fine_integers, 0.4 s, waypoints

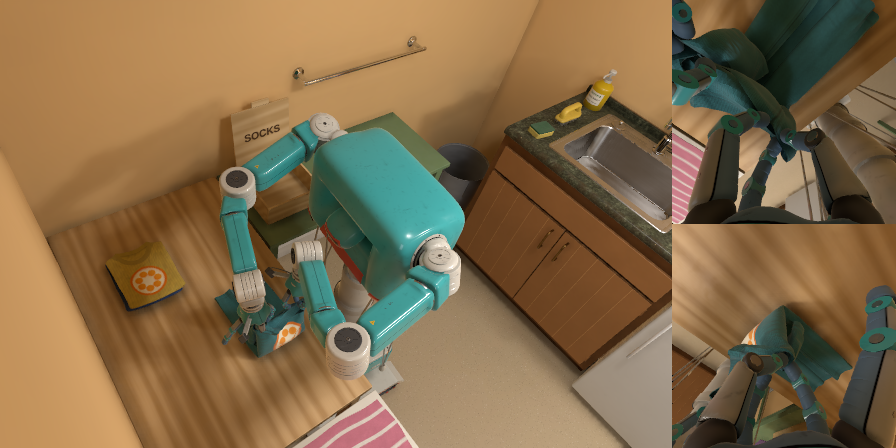R 423 68 158, -12 0 -99, 5 -100 -1, 0, tips 0 -3 121, 95 0 109, 0 10 123, -30 0 123. L 291 59 168, 3 0 -100, 7 -100 0, 0, tips 0 4 121, 30 0 123, 0 -10 123, -97 0 107. Base. Camera 741 643 1374, -44 -49 -76, -83 54 14
42260,6770,15809,-31326,-789,1912,8,0,-346,12109,9483,0,10879,0,1002,12284,-2967,0,12339,29124,5891,16808,-31359,-1144,-505,4,0,388,12147,2958,0,12338,0,-955,12282,-9704,0,10731,0,0,0

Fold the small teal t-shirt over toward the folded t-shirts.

42413,5119,15227,-31183,-807,1898,0,0,234,11758,9652,0,10719,0,-190,11656,-2960,0,12356,29200,4212,16171,-31345,-1126,-508,0,0,-219,11782,2938,0,12334,0,224,11650,-9726,0,10684,2,3,-4
